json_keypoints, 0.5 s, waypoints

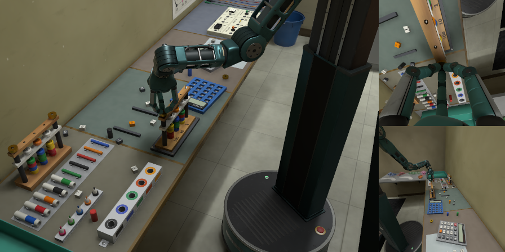R 519 -154 190, 1 1 -100, 21 98 1, 8, tips 0 -12 152, 10 6 152, -11 6 152. Base. Camera 997 833 1008, -39 -67 -63, -86 51 0
{"arm": {"points": [517.4, -154.9, 309.9, 516.0, -167.3, 189.8, 521.9, -140.3, 190.1], "thumb": [0.0, -12.0, 151.9], "index": [10.4, 6.0, 152.1], "middle": [-10.6, 6.1, 152.3]}, "base": [0.0, 0.0, 0.000]}

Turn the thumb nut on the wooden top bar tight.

{"arm": {"points": [517.5, -154.3, 310.8, 506.4, -164.4, 190.8, 529.0, -143.8, 190.9], "thumb": [0.0, -15.2, 152.9], "index": [12.2, 6.9, 153.2], "middle": [-11.6, 6.1, 152.2]}}
